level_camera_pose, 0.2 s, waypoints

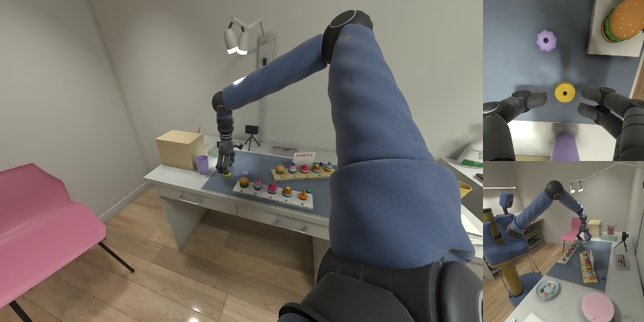R -74 488 719, 0 100 -1, -31 -1 -95, 48, tips 0 -36 159, 15 35 161, -15 34 161. Base. Head -37 31. Camera 534, 0 52 85, 100 0 0
R482622430500600499469499405048t500500500i500500500m500500500 B500500500 E500500

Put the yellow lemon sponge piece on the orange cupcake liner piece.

R481623430500600500469500405048 E501501
